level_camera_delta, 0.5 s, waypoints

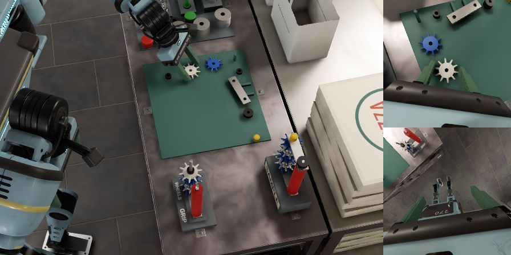R -232 931 461, 0 100 0, -21 0 -98, 110. L 3 1318 1000, 50 84 -20, -37 0 -93, 57. Base. Camera 1334, 0 86 52, 100 0 0

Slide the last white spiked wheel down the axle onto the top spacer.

L498446454500511500490 B500500500
